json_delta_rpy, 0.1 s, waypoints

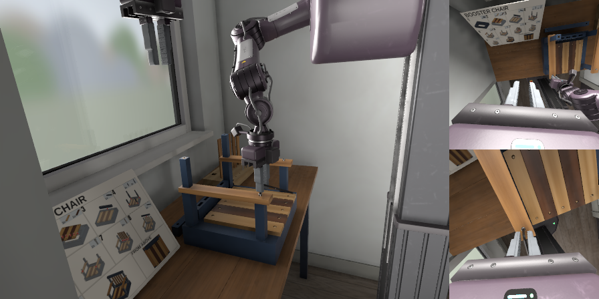R 257 53 237, 0 0 -100, -32 -95 0, 14. L 402 240 578, 0 0 -100, -24 -97 0, 20. Base. Camera 61 694 546, 41 -87 -29, -91 -41 -7

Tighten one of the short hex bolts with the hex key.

{"right": {"position": {"x": -1.9, "y": 0.4, "z": 1.0}, "rotation": {"roll": -0.1, "pitch": 0.1, "yaw": -4.1}, "grip": 0.13}, "left": {"position": {"x": 0.0, "y": -0.6, "z": 0.2}}, "base": {"forward": 0.2, "left": -0.3, "turn_left": 0.0}}
